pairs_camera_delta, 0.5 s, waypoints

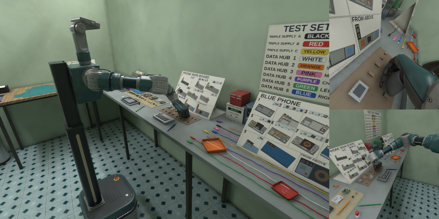R 137 64 1288, 11 92 37, 70 19 -69, 0, tips 17 37 106, 19 55 108, 6 43 74, -10 40 66, -21 39 60. Base. Camera 565, -5 -92 -39

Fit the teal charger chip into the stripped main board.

position x=+0 y=+4 z=+1 rotation rx=-0.2 ry=-0.2 rz=+0.0 thumb thumb_x=+0 thumb_y=+1 thumb_z=-2 index index_x=+0 index_y=-3 index_z=-2 middle middle_x=+0 middle_y=+0 middle_z=-5 ring ring_x=+0 ring_y=+0 ring_z=-5 little little_x=+0 little_y=+0 little_z=-3 | base forward=+0 left=+0 turn_left=+0.0
